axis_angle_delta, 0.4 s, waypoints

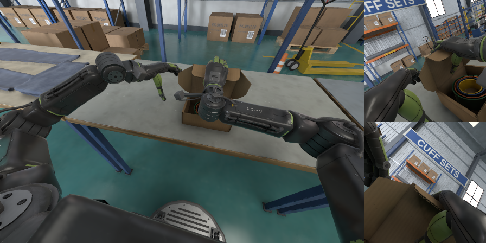R 591 26 158, 83 2 -56, 56 1 83, 96, tips 15 -13 123, 21 105 124, 4 106 125, -13 107 122, -28 104 102. L 514 167 138, 28 -42 -86, -83 34 -44, 96, tips 15 16 121, 19 -116 118, 4 -108 124, -12 -109 121, -28 -106 101. Base. Head 14 48. Camera 96 21 414, 65 16 -74, 24 -97 0

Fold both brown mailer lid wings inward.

right position: 0.2 -0.1 -1.0; rotation: -0.25 0.90 -0.36 0.5; thumb: 0.0 0.0 0.1; index: 0.0 0.1 -0.1; middle: 0.0 0.0 0.0; ring: 0.0 -0.1 0.0; little: 0.0 0.0 0.0
left position: -2.5 -3.3 -0.1; rotation: 0.33 -0.13 -0.94 0.3; gripper: 9.4; thumb: 0.0 -1.0 0.2; index: 0.2 1.6 0.7; middle: 0.0 0.6 0.1; ring: 0.0 0.1 0.1; little: 0.0 0.2 0.1
base: 0.0 0.0 0.0
head: -0.1 0.0
